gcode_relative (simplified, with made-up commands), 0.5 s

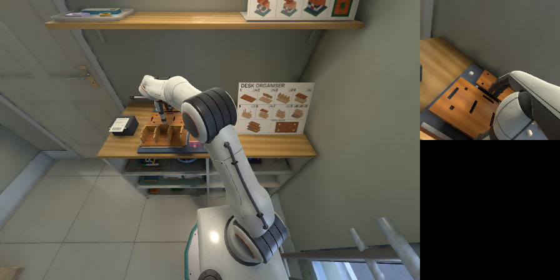R 732 333 80, 0 -1 -100, 99 -11 0, 117, tips 21 -3 177, 34 135 178, 9 135 178, -14 57 94, -30 55 85. Base. Camera 18 149 655, 64 -8 -77, -12 -99 0

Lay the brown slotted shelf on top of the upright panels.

G91 G1 X6.9 Y-1.1 Z-18.2 A0.0 B0.0 C0.0 S116.6
